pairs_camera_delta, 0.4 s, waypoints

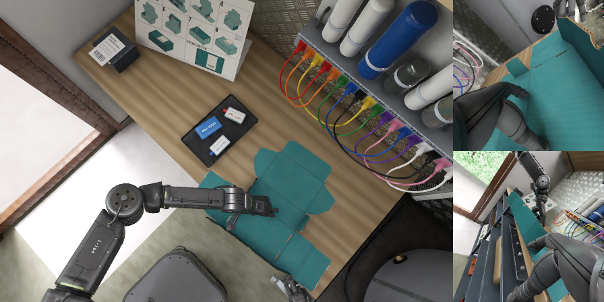R 205 458 973, -9 -8 99, -25 -96 -10, 81, tips 13 -10 103, 20 88 105, 6 89 105, -8 34 56, -18 33 50. L 113 206 1026, 1 21 98, -99 -14 4, 81, tips 14 7 103, 20 -90 104, 4 -95 105, -8 -34 55, -18 -33 51. Base. Camera 1059, 0 -22 -98

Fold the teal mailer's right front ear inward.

R: position x=-2 y=-54 z=-1 rotation rx=-7.1 ry=+2.9 rz=+5.9 thumb thumb_x=+0 thumb_y=+0 thumb_z=+0 index index_x=-1 index_y=+1 index_z=-1 middle middle_x=+0 middle_y=+0 middle_z=+0 ring ring_x=+1 ring_y=+0 ring_z=+0 little little_x=+0 little_y=+0 little_z=+0 | L: position x=-2 y=+2 z=+10 rotation rx=-0.4 ry=-0.6 rz=+0.4 grip=-8 thumb thumb_x=-1 thumb_y=-1 thumb_z=+0 index index_x=+0 index_y=+0 index_z=+0 middle middle_x=+1 middle_y=+6 middle_z=+1 ring ring_x=+0 ring_y=+1 ring_z=+0 little little_x=+0 little_y=+0 little_z=+0 | base forward=+0 left=+0 turn_left=+0.0
